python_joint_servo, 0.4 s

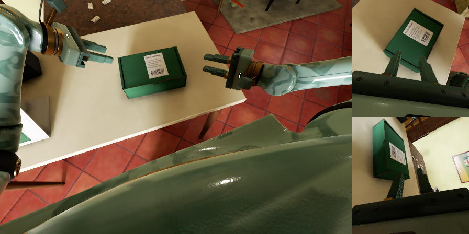R joints 37 88 -77 132 -80 -28 76, 406 -245 174, 75 62 -22, 31 -4 95, 30. L joints 51 20 -33 94 99 -100 -5, 545 47 192, 16 -68 -71, -98 -21 -3, 40. Torso joints 317. Base. Camera 128 -22 548, 36 -14 -92, -38 -93 0
right.servo_j([0.645, 1.539, -1.336, 2.308, -1.403, -0.481, 1.328])
right.gripper.move(0.030)
left.servo_j([0.897, 0.352, -0.574, 1.649, 1.726, -1.740, -0.080])
left.gripper.move(0.040)
torso.move(0.317)
base.move(0.000, 0.000, 0.000)

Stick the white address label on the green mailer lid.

finish()
